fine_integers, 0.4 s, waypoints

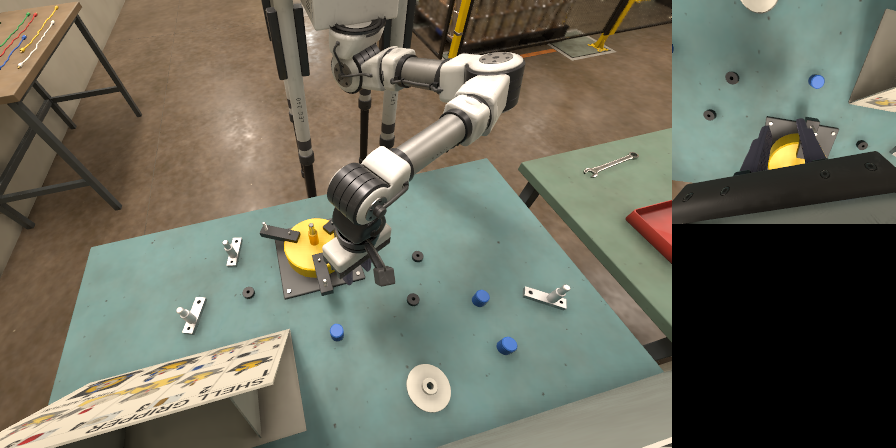R 739 -146 153, -1 0 -100, 40 -91 0, 35. Base. Camera 998 -224 679, -58 10 -81, 24 97 -5
73929,-14576,15332,30735,6487,-94,3528,0,0,0

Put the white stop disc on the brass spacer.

86792,-9144,10954,30778,6493,71,5028,-7,-9,0
